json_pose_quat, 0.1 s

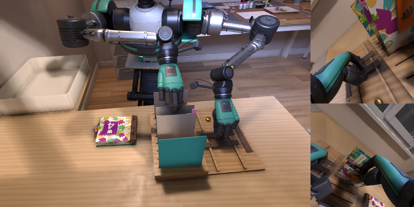R 517 152 167, 12 3 -99, 97 20 12, 0, tips 15 40 125, 24 53 125, 6 53 125, -10 40 65, -22 39 59. L 495 316 24, 1 0 -100, -98 -19 -1, 18, tips 15 -30 124, 23 -64 125, 6 -63 125, -10 -40 64, -21 -39 58. Base. Camera 990 154 570, -76 -11 -64, -12 99 -3
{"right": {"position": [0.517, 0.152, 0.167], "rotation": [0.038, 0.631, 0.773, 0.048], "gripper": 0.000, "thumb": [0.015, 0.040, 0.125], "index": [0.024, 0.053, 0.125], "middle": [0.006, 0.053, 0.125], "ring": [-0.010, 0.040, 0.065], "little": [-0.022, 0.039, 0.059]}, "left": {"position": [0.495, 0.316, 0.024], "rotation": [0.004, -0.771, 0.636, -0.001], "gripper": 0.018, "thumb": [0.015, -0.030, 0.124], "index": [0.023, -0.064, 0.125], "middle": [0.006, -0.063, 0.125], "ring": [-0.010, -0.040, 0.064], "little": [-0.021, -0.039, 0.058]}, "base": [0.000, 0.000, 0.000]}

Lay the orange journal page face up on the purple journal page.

{"right": {"position": [0.519, 0.141, 0.194], "thumb": [0.017, 0.058, 0.117], "index": [0.022, 0.044, 0.122], "middle": [0.005, 0.047, 0.122], "ring": [-0.010, 0.040, 0.062], "little": [-0.020, 0.039, 0.057]}, "left": {"position": [0.495, 0.316, 0.025], "gripper": 0.003, "thumb": [0.016, -0.044, 0.120], "index": [0.023, -0.057, 0.123], "middle": [0.006, -0.056, 0.122], "ring": [-0.010, -0.040, 0.061], "little": [-0.020, -0.040, 0.055]}}
